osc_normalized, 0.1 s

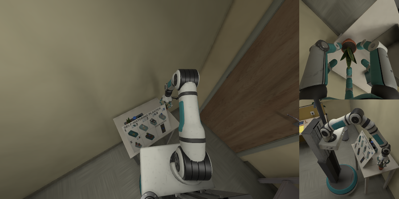R 640 -65 139, -1 0 -100, -34 94 0, 72, tips 0 -44 147, 42 -14 147, 26 36 147, -25 36 147, -42 -13 147. Base. Camera 20 178 1003, 63 -7 -77, -11 -99 0

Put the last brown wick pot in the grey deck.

[-0.001, -0.002, -0.101, 0.000, 0.000, 0.000, 0.09, 0.000, 0.000, 0.000, 0.000, 0.000, 0.000, 0.000, 0.000, 0.000, 0.000, 0.000, 0.000, 0.000, 0.000, 0.000, 0.000, 0.000, 0.000]
